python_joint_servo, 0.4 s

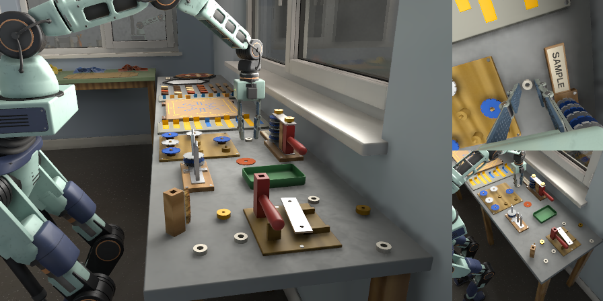R joints -8 67 23 61 -25 56 -58, 640 210 22, 0 0 -100, 100 0 0, 36. Torso joints 336. Base. Camera 366 -1000 384, 15 93 -33, 99 -16 -1
arm.servo_j([-0.137, 1.175, 0.395, 1.065, -0.443, 0.975, -1.017])
arm.gripper.move(0.036)
torso.move(0.336)
base.move(0.000, 0.000, 0.000)

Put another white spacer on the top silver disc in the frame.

arm.servo_j([-0.139, 1.183, 0.393, 1.063, -0.445, 0.968, -1.016])
